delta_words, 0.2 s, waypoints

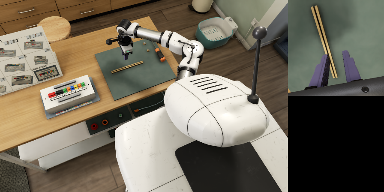R -36 1019 763, 0 100 0, -42 0 91, 26. Base. Camera 1118, 7 89 44, 100 -8 0

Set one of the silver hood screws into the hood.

R right 46 down 3 away 37 tipaway 0 B500500500
